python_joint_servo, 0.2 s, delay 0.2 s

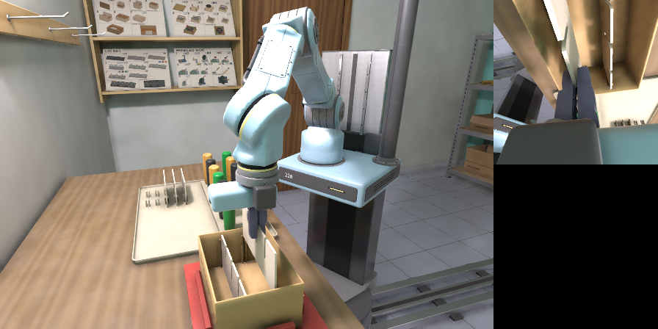R joints -16 52 11 69 -30 71 -52, 658 232 149, 0 0 -100, 87 -50 0, 2. Torso joints 515. Camera 996 536 427, -68 -66 -33, -69 72 -2
arm.servo_j([-0.273, 0.905, 0.192, 1.196, -0.519, 1.244, -0.914])
arm.gripper.move(0.002)
torso.move(0.515)

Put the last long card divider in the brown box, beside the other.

arm.servo_j([-0.272, 0.908, 0.192, 1.202, -0.518, 1.233, -0.910])
arm.gripper.move(0.000)
